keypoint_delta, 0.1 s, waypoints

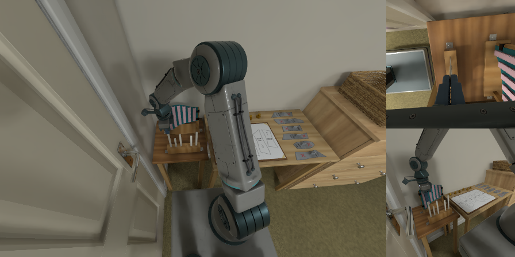R -140 607 469, 0 100 0, -8 0 100, 2. Camera 783, 0 78 63, 100 0 0

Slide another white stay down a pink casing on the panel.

R500440499500500506500500498
